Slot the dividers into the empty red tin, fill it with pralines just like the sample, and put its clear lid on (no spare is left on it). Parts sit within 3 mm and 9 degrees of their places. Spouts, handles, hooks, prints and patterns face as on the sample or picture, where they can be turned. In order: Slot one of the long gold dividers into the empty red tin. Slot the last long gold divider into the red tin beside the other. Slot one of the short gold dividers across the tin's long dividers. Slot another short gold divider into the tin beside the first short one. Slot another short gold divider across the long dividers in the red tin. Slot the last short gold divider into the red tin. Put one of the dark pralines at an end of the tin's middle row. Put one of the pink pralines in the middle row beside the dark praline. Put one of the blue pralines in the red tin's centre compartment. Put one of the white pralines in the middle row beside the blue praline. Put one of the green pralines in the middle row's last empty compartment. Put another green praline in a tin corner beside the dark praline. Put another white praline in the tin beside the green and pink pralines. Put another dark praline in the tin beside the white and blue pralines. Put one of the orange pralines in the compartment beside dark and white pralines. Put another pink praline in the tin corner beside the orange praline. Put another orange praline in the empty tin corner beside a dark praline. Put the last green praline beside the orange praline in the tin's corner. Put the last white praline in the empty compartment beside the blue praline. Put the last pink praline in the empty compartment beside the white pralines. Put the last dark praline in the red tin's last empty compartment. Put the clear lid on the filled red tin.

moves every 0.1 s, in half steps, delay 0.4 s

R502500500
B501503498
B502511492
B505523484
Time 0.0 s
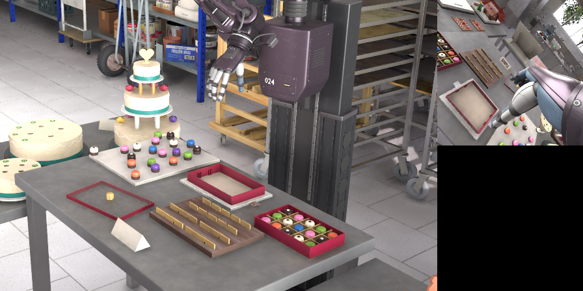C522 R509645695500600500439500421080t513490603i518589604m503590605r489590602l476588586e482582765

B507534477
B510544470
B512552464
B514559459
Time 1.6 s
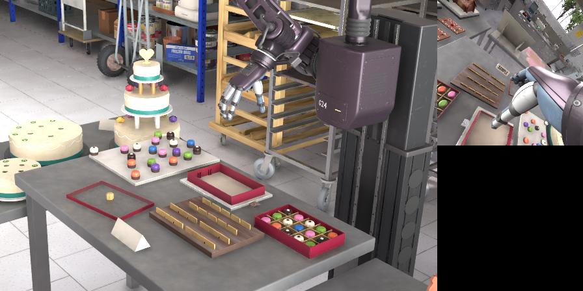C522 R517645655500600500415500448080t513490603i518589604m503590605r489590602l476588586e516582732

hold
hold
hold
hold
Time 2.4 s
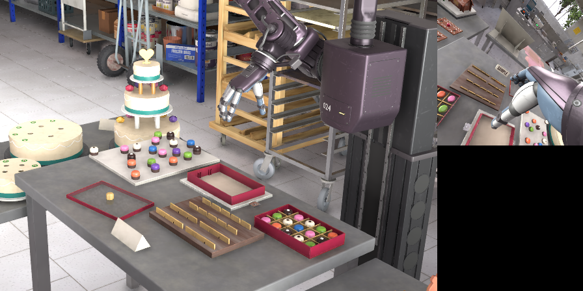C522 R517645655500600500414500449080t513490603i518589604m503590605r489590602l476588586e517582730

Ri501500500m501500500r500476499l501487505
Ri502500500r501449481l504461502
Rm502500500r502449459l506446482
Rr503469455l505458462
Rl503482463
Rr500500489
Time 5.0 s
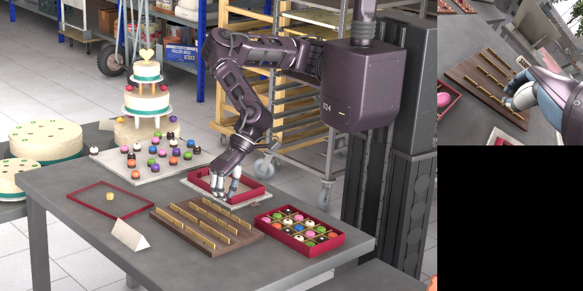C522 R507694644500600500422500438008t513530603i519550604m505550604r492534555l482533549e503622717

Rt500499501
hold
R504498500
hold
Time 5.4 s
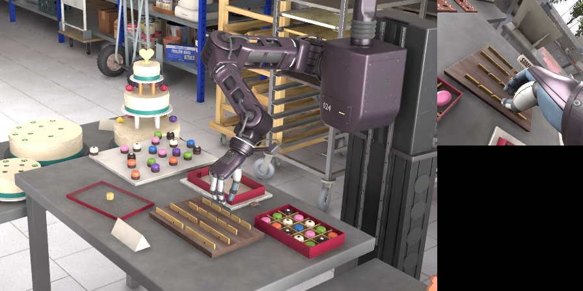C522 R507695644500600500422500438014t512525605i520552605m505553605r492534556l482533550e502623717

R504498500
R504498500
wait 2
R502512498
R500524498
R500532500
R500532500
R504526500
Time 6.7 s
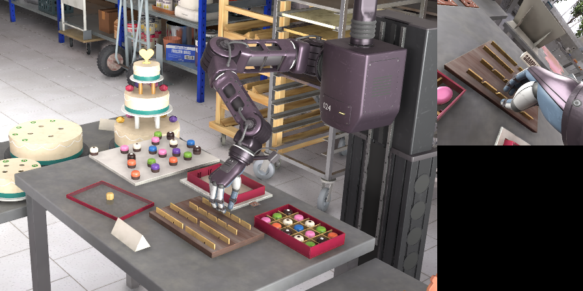C522 R507702644500600500422500438014t512526605i520552605m505553605r492534556l482533550e502627716

Rt500506500i500495500m500495500
hold
Rt500506500i500494500m500495500
Rt500501500i500494500m500495500
Ri500494500m500495500
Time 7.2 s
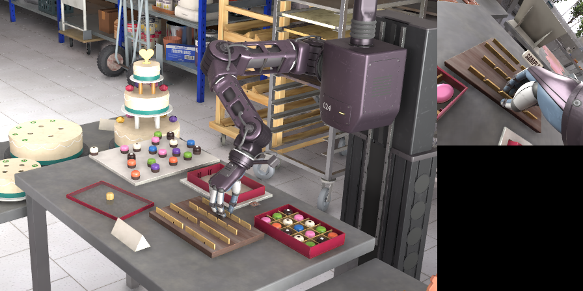C522 R507703644500600500422500438014t512526605i520552605m505553605r492534556l482533550e502629715

Rm500495500
Rt500505499i499498499m500500499r500500499l500500499
Ri499499499
Ri499500499r500500498
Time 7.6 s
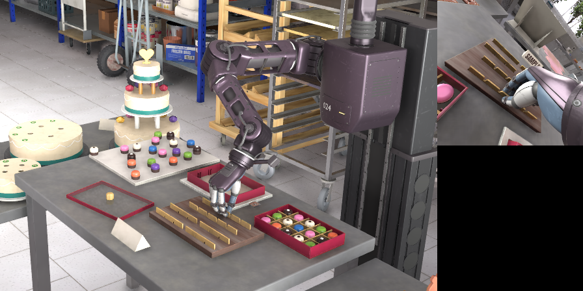C522 R507703644500600500422500438002t512531605i520546606m505546605r492534556l482533550e502629715

R504494500t501504499l500500499
R502488500
R502480500
R502474500
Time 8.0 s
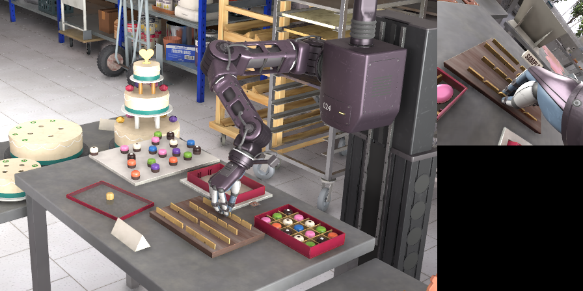C522 R507703644500600500422500438000t512531605i520543606m505545604r492534555l482533549e502629715

R504466500
R504462500
R502464500
R502474500502498500500
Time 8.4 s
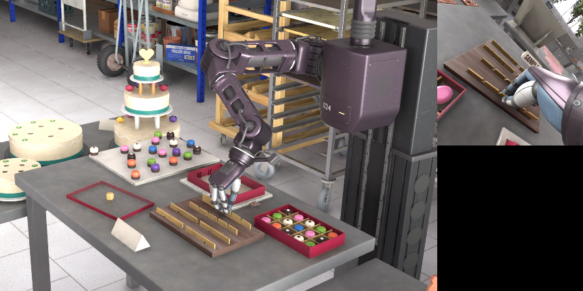C522 R507700644500600500422500438000t512531605i519543606m505545604r492534554l482533549e502626716

R502486500
hold
R502498500
hold
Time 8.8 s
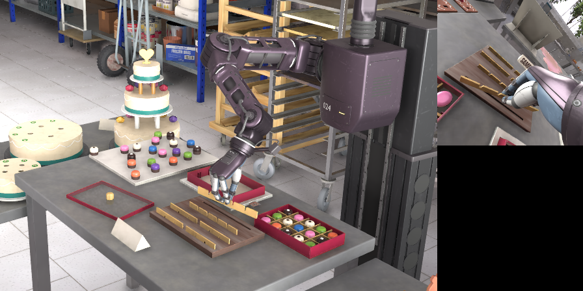C522 R507694644500600500422500438000t512531605i519542605m505546605r492534554l482533549e502622717

hold
hold
Rt500503499i501502500m500498500
hold
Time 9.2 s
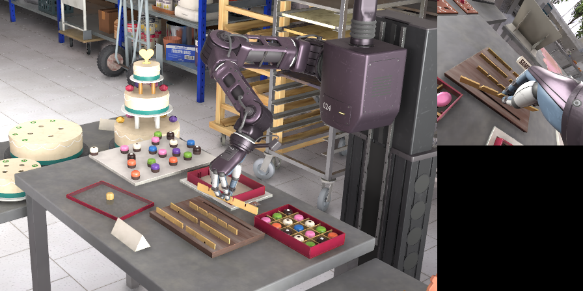C522 R507692644500600500422500437000t512531605i519542605m505546605r492534554l482533549e502622717

hold
hold
hold
hold
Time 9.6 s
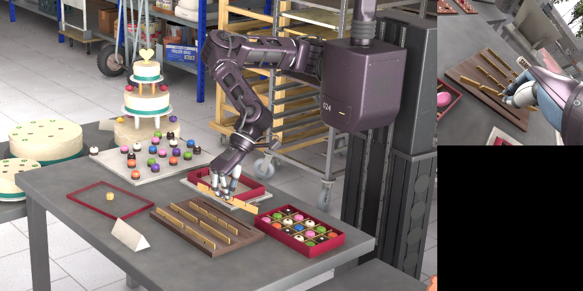C522 R507692644500600500422500437000t512531605i519542605m506546605r492534554l482533549e502622717

hold
R503498526498504500500
R507496554498506500500
R508496586498510500500
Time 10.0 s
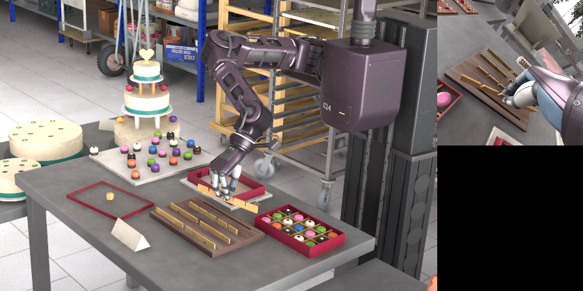C522 R507692644500600500422500437000t511531605i520542605m506545605r492534554l482533549e502622717

R509496604498514500500e481474565
R510498614498518500500e487466565
R512500614498518500500e489470567
R511500606498518500500e493472560
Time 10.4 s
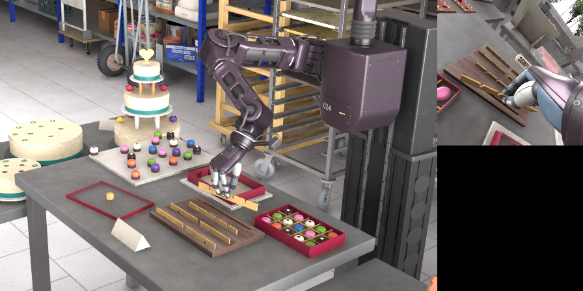C522 R508692651500600499420500439000t511531605i520542605m506545605r492534554l482533549e499621724

R511500596498516500500e495476554
R508502582500512500500e496488548
R507506568500510500500e492502548
R506514548e494512532
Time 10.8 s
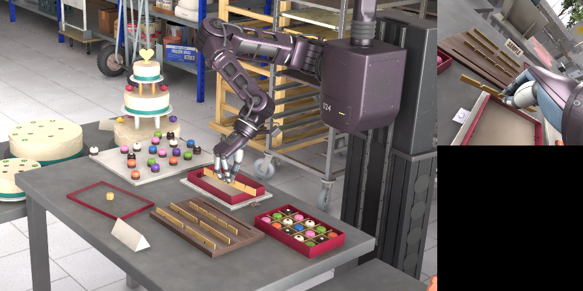C522 R509692673500600497414498449000t511531605i520542605m506545605r492534554l482533549e497615738

R506520532
R503514514
R502506504
hold
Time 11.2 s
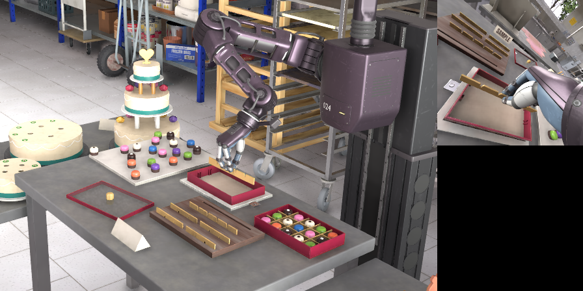C522 R511693688499600495410497456000t511531605i520542605m506545605r492534554l482533549e496615747

hold
R502502498502500500500
R502504500
R502508500502498502500
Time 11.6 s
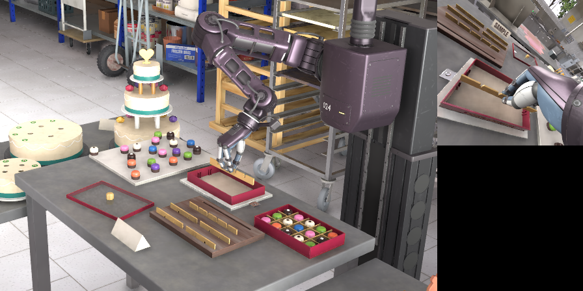C522 R511695691499600496410498456000t511531605i520542605m506545605r492534554l482533549e495616748

R502512500
R504514498
R502514498
R502508498
hold
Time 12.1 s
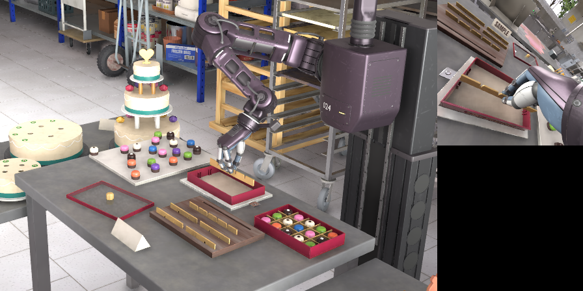C522 R511696692499600497410498456000t511531605i520542605m506545605r492534554l482533549e495618747

Rt502503499i500502500
hold
hold
R502502500
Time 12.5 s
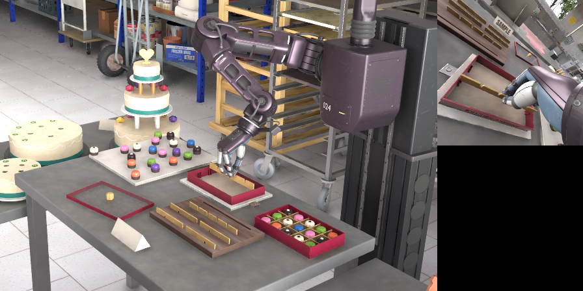C522 R511699691499600497410498456000t511531605i520542605m506545605r492534554l482533549e495619746

R502504500
R502508500
R502510500
R502510498
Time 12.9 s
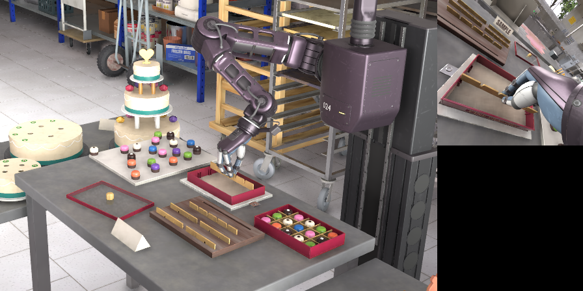C522 R511699691499600497410498456000t512531605i519542605m506545605r492534554l482533549e495619746

R502510498
R502512500
R502512500
R502512500
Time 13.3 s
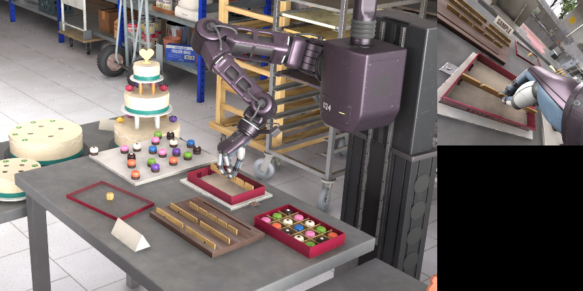C522 R511700691499600497410498456000t512531605i519542605m506545605r492534554l482533549e494621746

R502512500e500504494
hold
R500504498
hold
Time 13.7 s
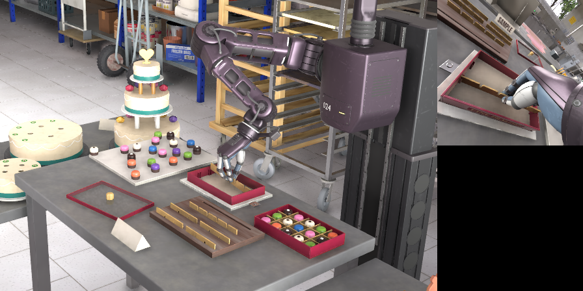C522 R511703691499600497410497456000t512531605i519542605m506545605r492534554l482533549e494623745

hold
Rt500503499
Rt500502499i500501500m500500499
Rt500501500i500501500m500499500
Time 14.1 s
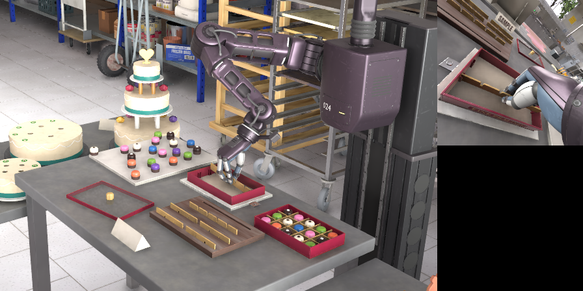C522 R511704691499600497410497456000t513531605i519542605m506545605r492534554l482533549e494623745

Rt500498500i500502501m500502500
Rt500496500i500505501m500504500
Rm500504500
hold
Rt500502500i501510501r500500501l500500501
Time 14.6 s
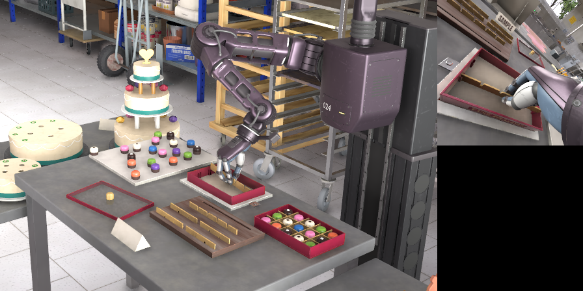C522 R511704691499600497410498456001t512530605i519542605m506545605r492534554l482533549e494623745

Ri501507500
R504496498504494502500
R506492498510484503500r500500501l501500501
R506488498516474507500i501501499
